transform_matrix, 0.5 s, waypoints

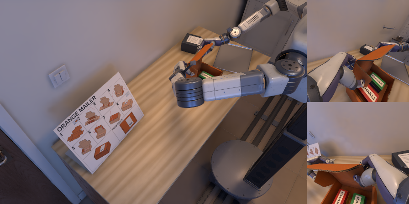R 534 -64 170, -2 84 -55, 100 4 4, 2, tips 14 37 123, 20 54 125, 4 55 124, -12 56 121, -27 55 110. L 512 93 171, -23 -73 -65, -92 38 -10, 45, tips 14 -16 124, 21 -76 126, 4 -75 125, -12 -76 122, -28 -79 110. Base. Camera 52 971 1103, 40 -48 -78, -77 -64 0
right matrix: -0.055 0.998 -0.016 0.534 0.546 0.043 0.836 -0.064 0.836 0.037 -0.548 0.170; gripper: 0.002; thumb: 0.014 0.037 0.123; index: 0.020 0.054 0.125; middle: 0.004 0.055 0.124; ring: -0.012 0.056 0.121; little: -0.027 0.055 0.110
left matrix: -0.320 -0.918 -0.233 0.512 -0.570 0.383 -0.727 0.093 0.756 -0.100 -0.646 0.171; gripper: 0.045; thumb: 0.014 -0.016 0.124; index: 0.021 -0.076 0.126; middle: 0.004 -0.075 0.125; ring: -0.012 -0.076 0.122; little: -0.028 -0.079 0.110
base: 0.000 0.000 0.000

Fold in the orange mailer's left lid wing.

right matrix: -0.051 0.999 -0.016 0.534 0.549 0.041 0.835 -0.063 0.834 0.033 -0.550 0.167; gripper: 0.000; thumb: 0.014 0.060 0.114; index: 0.020 0.040 0.119; middle: 0.004 0.048 0.121; ring: -0.012 0.053 0.119; little: -0.027 0.054 0.109
left matrix: -0.198 -0.977 -0.082 0.516 -0.572 0.183 -0.800 0.083 0.796 -0.112 -0.595 0.171; gripper: 0.032; thumb: 0.016 -0.024 0.123; index: 0.021 -0.070 0.125; middle: 0.004 -0.072 0.125; ring: -0.012 -0.069 0.122; little: -0.028 -0.071 0.110
